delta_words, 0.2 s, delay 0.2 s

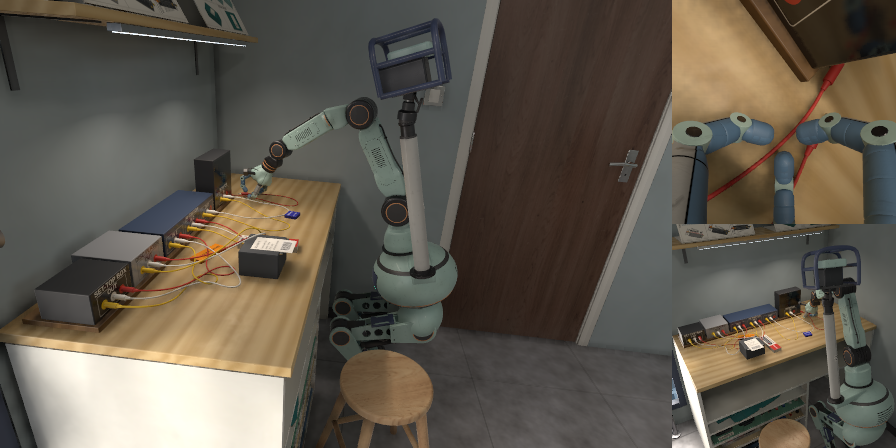R -324 552 1564, -54 83 14, -19 -28 94, 23, tips 0 -18 133, 17 10 132, -17 10 133. Base. Camera 569, 3 39 92, 100 -7 0

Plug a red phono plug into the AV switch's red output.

R left 2 down 10 away 2 cw 3 close 13t500506500i494496500m506496500 B500500500
